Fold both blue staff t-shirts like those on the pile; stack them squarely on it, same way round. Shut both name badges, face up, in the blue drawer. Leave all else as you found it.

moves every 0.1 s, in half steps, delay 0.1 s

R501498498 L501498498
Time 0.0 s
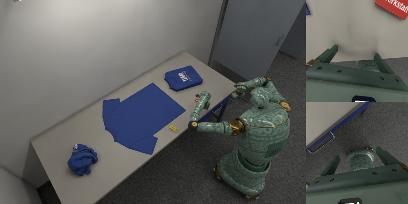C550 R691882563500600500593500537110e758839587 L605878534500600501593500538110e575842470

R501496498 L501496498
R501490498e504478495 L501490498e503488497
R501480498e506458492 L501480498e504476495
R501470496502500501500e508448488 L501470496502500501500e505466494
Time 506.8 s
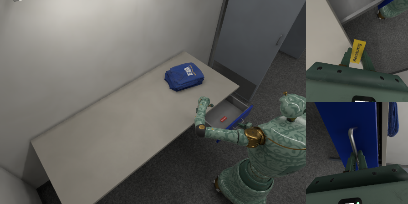C550 R691903513442541570473409531010e784847495 L599860504500600500509500400032e580799437

L598504534501472498500
L596504533501472498500
L594506534500472500500
L589508534500474500500
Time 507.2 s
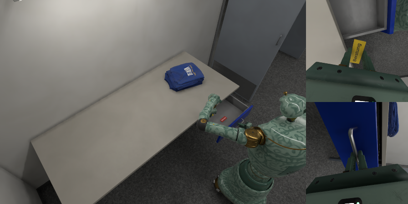C550 R691903513442541570473409531010e784847495 L620861512500600500529500404032e586801451

L581508531502474501500
L573508526503472499500
L561508522501472498500
L552510519500474500500
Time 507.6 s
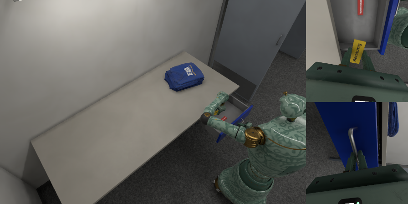C550 R691903513442541570473409531010e784847495 L638863519500600500548500412032e594802462

L542518515500478500500
L532530512500486500500
L527546509500492500500
L524562507503494499500
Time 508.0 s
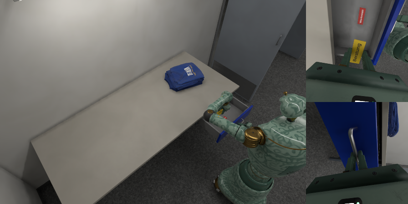C550 R691903513442541570473409531010e784847495 L646868522500600499560500420032e600805468

L519572507503494499500
L513574505
L508572502500496500500
L503570499
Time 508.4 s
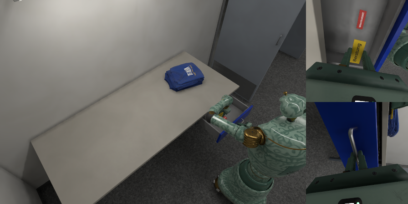C550 R691903513442541570473409531010e784847495 L650884524500600500563500422032e605814469

L499568497
L499568497
L501566498
L501562498e519528499
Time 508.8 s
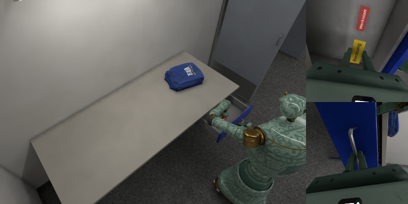C550 R691903513442541570473409531010e784847495 L650899524500600499563499423032e610823468

L499554497e517522498
L498546499
L500536500
L501530498
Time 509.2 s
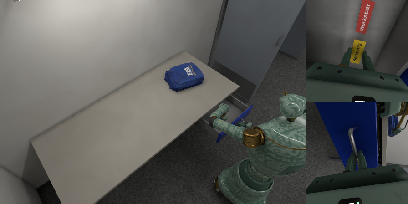C550 R692903513442541570473409531010e784847495 L650911524500600499563499423032e614828468

L501524498
L501520498
L500514500
L500510500
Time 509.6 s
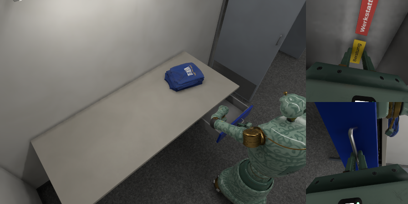C550 R692903513442541570473409531010e784847495 L650916524500600500563500423032e616830468

L498506499
hold
hold
hold
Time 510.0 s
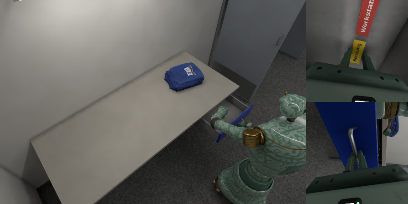C550 R692903513442541570473409531010e784847495 L650918524500600500563500423032e617831468

hold
hold
L501498498500500500515
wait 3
L500486500
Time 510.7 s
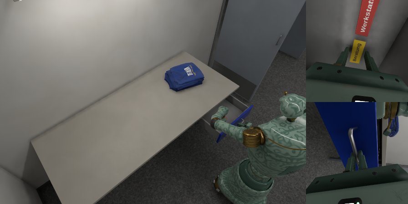C550 R692903513442541570473409531010e784847495 L650918523500600500563500423047e616831468

L502464501
L502448501
L502444501
L500438500500500500509
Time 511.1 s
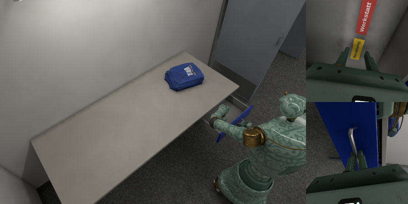C550 R692903513442541570473409531010e784847495 L650910524500600500563500423047e612826468

L500424500
L500414500500500500507
L501412498
L499412497498500499507
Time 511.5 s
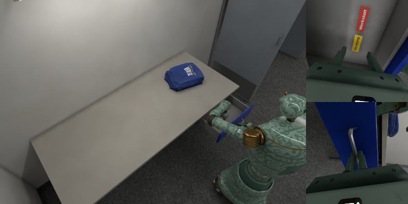C550 R692903513442541570473409531010e784847495 L650893524500600501563501423063e606817469

L499412497
L493420489500500500510e477448500
L481436473
L472448461497500501510
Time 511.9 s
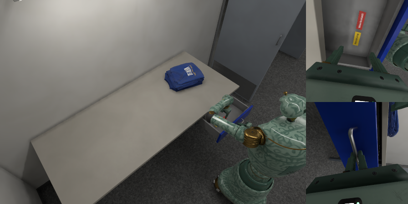C550 R692903513442541570473409531010e784847495 L649875522500600501563501423080e600807467

L470452457
L470450457500500500510
L470450457
L470452457498500499510
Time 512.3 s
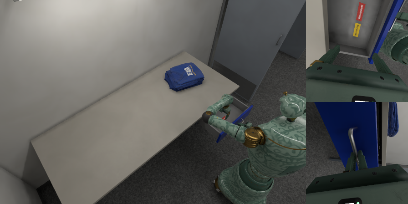C550 R692903513442541570473409531010e784847495 L643864513500600501563501423100e592800459

L470452460
L477462468
L488482484
hold
